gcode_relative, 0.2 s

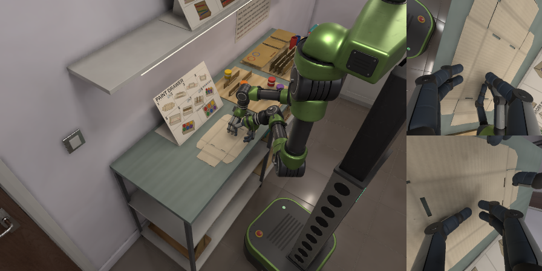R 513 46 883, -9 63 -77, -14 75 64, 11, tips 0 -13 143, 12 15 147, -12 15 147. L 428 71 923, 29 21 -93, 82 44 36, 40, tips 0 29 145, 12 -28 147, -12 -28 147. Base. Camera -200 918 2062, 50 -46 -74, -69 -72 -2

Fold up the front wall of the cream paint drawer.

T1 G91 G1 X0.0 Y0.0 Z0.0 A0.0 B0.0 C0.0 S47.4
T2 G91 G1 X-14.2 Y-2.6 Z-11.0 A0.2 B-1.1 C0.0 S40.3
